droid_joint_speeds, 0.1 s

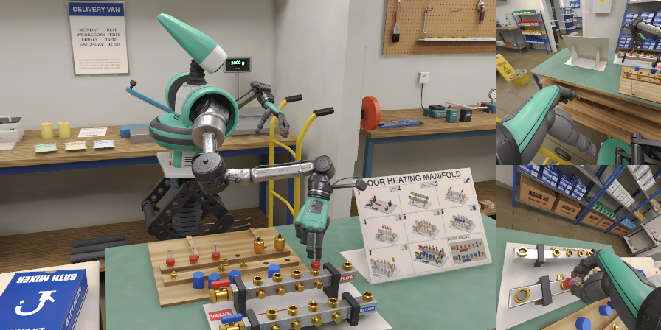R joints -33 60 57 84 26 -104 88, 175 -767 146, -1 0 -100, -63 -78 0, 10, tips 16 33 125, 24 58 126, 6 59 125, -10 43 56, -22 42 51. L joints 45 45 -33 129 89 -76 27, 336 22 263, -39 -38 -84, -66 75 -3, 96, tips 15 12 123, 21 -106 124, 4 -106 125, -13 -107 122, -28 -104 102. Torso joints 296. Base. Camera -312 -1709 724, 29 90 -31, 95 -30 1

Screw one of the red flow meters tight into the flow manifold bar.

[-0.52, -0.49, 0.53, 0.44, 0.46, 1.16, -1.71, 0.82, -0.009, -0.032, 0.001, 0.006, 0.045, 0.002, 0.000, 0.025, -0.001, 0.001, -0.013, 0.012, -0.004, 0.000, 0.010, 0.02, -0.01, 0.00, -0.01, 0.01, -0.01, 0.01, 0.00, 0.000, 0.000, 0.000, 0.000, 0.000, 0.000, 0.000, 0.000, 0.000, 0.000, 0.000, 0.000, 0.000, 0.000, 0.000, -0.006, 0.000, 0.000, 0.00]
